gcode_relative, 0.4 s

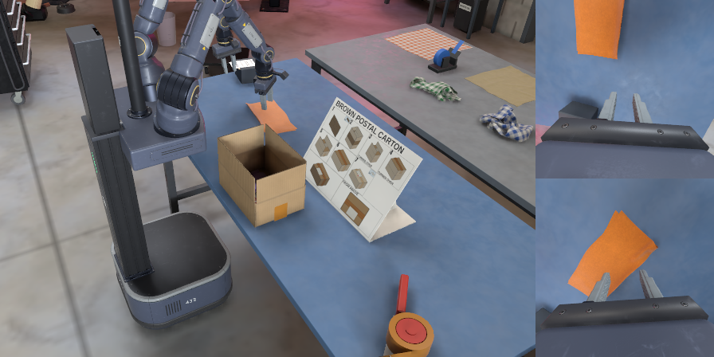R 476 -38 107, 11 4 -99, -78 -62 -11, 53. L 428 210 159, 11 -1 -99, -99 3 -11, 29. Base. Camera -367 -1591 1083, 38 69 -61, 88 -47 1

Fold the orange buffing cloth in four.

T1 G91 G1 X15.9 Y10.7 Z3.6 A-1.8 B4.9 C13.1 S52.5
T2 G91 G1 X-4.2 Y20.6 Z19.1 A0.3 B4.9 C1.5 S28.6
